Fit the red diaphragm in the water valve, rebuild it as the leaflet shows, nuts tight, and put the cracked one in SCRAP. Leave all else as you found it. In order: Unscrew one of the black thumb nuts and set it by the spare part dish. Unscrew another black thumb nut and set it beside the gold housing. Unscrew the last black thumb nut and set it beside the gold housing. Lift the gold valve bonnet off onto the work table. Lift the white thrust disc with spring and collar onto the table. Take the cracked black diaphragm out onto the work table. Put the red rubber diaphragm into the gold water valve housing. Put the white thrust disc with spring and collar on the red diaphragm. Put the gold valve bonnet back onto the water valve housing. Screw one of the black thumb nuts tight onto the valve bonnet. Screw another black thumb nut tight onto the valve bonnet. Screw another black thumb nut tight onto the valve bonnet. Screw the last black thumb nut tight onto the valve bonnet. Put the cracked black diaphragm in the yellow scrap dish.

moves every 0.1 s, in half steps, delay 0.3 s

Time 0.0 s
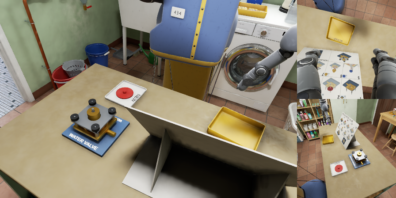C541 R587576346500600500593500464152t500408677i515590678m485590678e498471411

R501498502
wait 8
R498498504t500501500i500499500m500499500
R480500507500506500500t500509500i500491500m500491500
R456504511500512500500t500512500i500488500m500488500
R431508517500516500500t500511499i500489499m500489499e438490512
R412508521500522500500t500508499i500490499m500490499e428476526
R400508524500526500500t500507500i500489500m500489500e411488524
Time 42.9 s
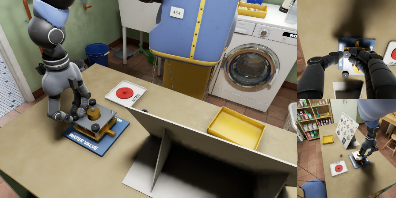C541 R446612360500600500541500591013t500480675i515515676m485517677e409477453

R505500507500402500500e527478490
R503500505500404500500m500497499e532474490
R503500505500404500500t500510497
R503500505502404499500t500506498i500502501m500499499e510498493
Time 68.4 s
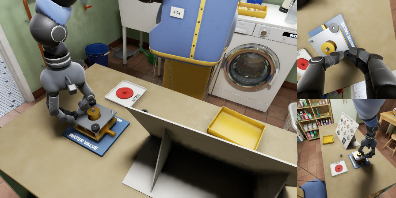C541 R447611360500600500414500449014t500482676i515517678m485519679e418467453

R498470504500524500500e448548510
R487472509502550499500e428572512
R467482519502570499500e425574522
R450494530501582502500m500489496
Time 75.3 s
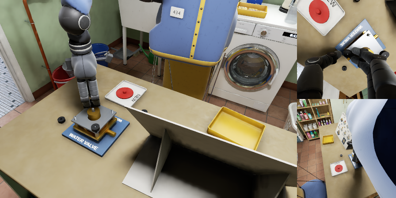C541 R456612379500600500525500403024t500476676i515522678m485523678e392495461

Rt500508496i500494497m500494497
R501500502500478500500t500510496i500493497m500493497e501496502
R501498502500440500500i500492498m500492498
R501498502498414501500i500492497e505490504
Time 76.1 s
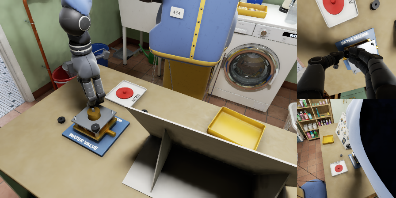C541 R456612379500600499565500424012t500482675i515516677m485518677e392493461

R503500500500406500500
R503500500500404500500e509486499
R503500500500404500500t500509497i500496499m500493498
R503500500500404500500
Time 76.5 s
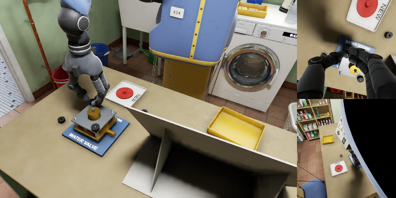C541 R456613379500600500599499485012t500482675i515515677m485518677e394490462

R503500500500404500500e510486500
R504500502500404500500
R504500502500406500500
R504500502500404500500e510486497
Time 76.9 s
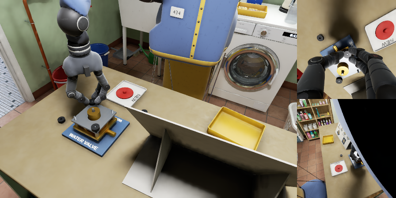C541 R455612378501600500584500555012t500482675i515515677m485517677e396487462

R504500502500404500500
R505500504500406500500e513484498
R505500504500402500500
R505500504500402500500e513484498
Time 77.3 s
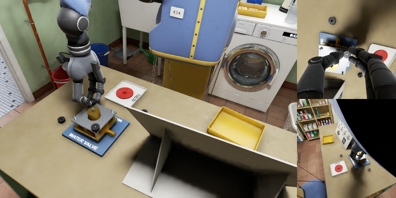C541 R456612378500600500528500596012t500481676i515515677m485517677e399483462

R505502504500400500500t500507497i500498499m500496498
R505500504500402500500e513484498
R503500505500402500500
R503500505500400500500e516482498
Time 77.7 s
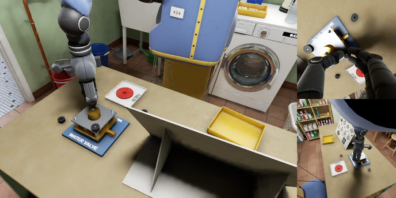C541 R456612378500600500456500590012t500481676i515514677m485517677e402478461

R503500505502400499500
R503500505500400500500
R502500506500400500500e519482499
R502500506500400500500
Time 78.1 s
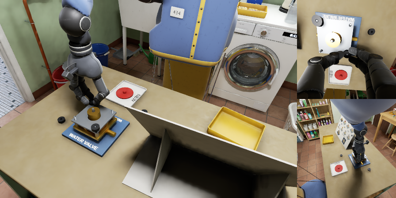C541 R456612378500600500407500537013t500481675i515515677m485517677e406474461

R502500506500400500500
R501500504500414500500e517484496
R501500504501450502500
R501500504501484502500
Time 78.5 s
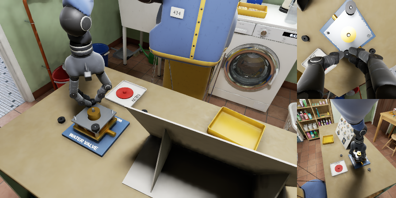C541 R457612378500600500407500464013t500481675i515515677m485517677e410469462

R501500504500498500500
hold
Rt500505498i500498499m500497499
R502498503t500501500i500499500m500499500e489514498
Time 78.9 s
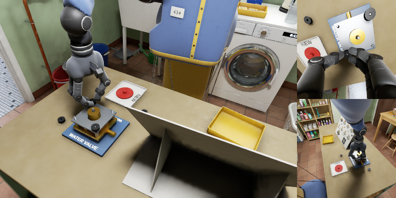C541 R457612379500600500423500436013t500482675i515515677m485518677e413466461

R502494503t500499500i500501500m500501500e483520500
R502492503t500497500i500502500m500502500e480522502
R502490503500512500500t500497500i500503500m500503500e468534500
R506488501500548500500m500502500e436576496
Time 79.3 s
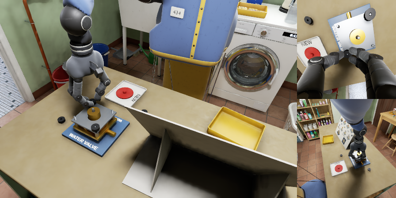C541 R457612379500600500423500436014t500481675i515516677m485518677e412467462

R503490500501582502500e438580495
R500494500501596502500t500499500i500504500m500501500e465550495
R503492498500598500500t500498501m500502501
R506494498500598500500t500498501i500504501e487522495
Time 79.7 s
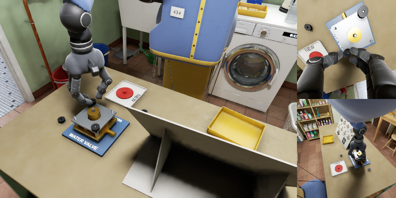C541 R457610379500600500410500456019t500478675i515519677m485521677e404475463

R503498500501596502500t500498501m500502501
R502498499501596502500
R500498500500598500500e487522499
R500498500498598501500t500499500
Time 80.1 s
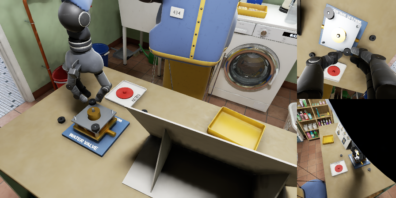C541 R457610379500600500404500528023t500476676i515523678m485522678e398483462

R503496500498596501500
R503498500500596500500e489520498
R502498499500596500500
R501498502501594502500e494510499
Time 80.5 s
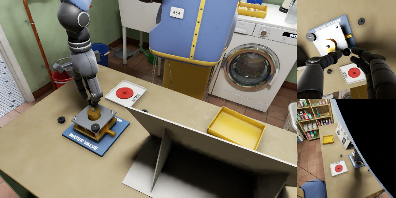C541 R456610378500600500447500585025t500475676i515523678m485523678e396487462

R500498503501590502500e498500501
R501496502500590500500
R501496502500594500500e488518501
R501500504500598500500
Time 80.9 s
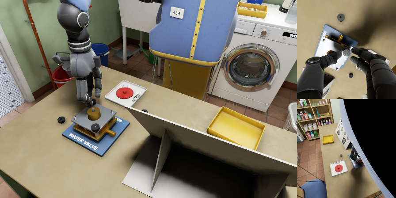C541 R456610378500600500516500599026t500475676i515523678m485523678e394490462

R502498503500598500500e492520496
R502498503501598502500
R504496502501596502500e492514499
R504498502500598500500
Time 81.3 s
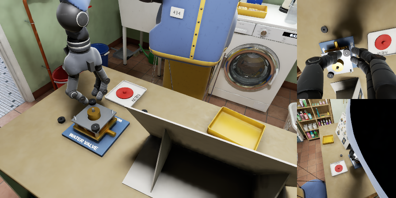C541 R456610379501600500577500564026t500475676i515523678m485523678e393492462

R502498503500596500500e490518500
R502498503500596500500
R504496502501598502500e492516499
R504498502501596502500
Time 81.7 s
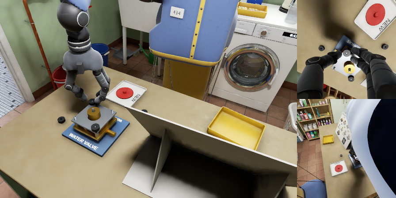C541 R456610379500600500600500497026t500475676i515523678m485523678e391495462

R504498502500596500500e495518496
R504500502500596500500
R504504502498594501500e493518497
R504508502498584501500
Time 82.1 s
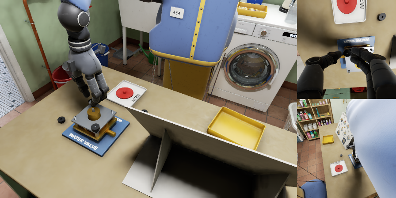C541 R456610379500600500572500431026t500475676i515523678m485523678e390498461

R504504502500550500500
R503498500500518500500
R503496500
hold
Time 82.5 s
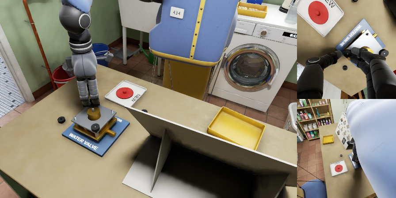C541 R456611379500600500517500401026t500475676i515523678m485523678e389501461

Rt500505500i500494500m500495500
R503502500t500510500e503492500
R503506500t500504500i500494500m500494500e507486500
R504504502t500505500i500494500m500494500e508482501
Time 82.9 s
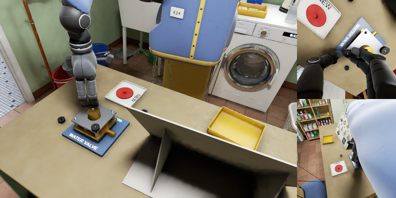C541 R456611379500600500514500401025t500475676i515523678m485523678e389502460

Rt500502499i500498499m500497499e506488501
R501502502t500507498i500495498m500494498
R501504502500490500500t500511495i500493496m500491496
R501502502502456499500t500512495i500492497
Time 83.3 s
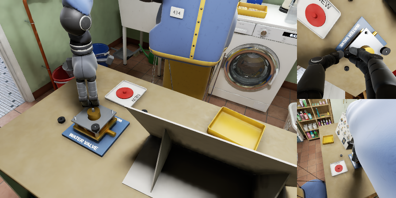C541 R456612379500600500514500401015t500481677i515517679m485519679e390498460

R501502502502422499500e502494503
R501502502500404500500t500510496i500494498m500491497
R501500502500400500500e503488505
R502502499500400500500
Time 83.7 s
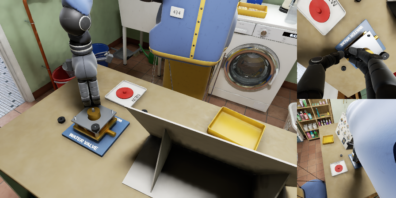C541 R456612379500600500535500406012t500482676i515516677m485518678e391497460

R503502500500402500500e506490501
R503502500500402500500
R503502500500402500500
R503502500500406500500
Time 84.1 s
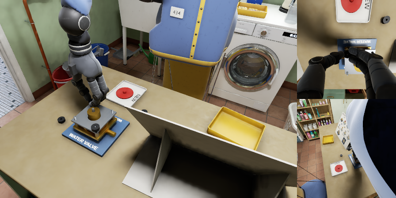C541 R456612379500600500588500453012t500482676i515515677m485518678e392494461

R504502499500406500500
R506502501502404499500
R506502501502404499500
R506502501500402500500e506490498
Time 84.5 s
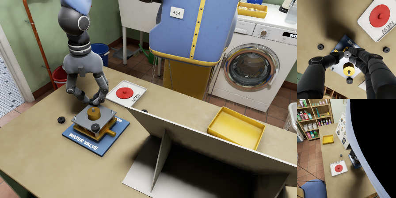C541 R455612378500600499598500522012t500482676i515515677m485518678e393492462

R507502503500402500500
R507502503500400500500e507488500
R507502503500402500500
R507502503502402499500e509488499
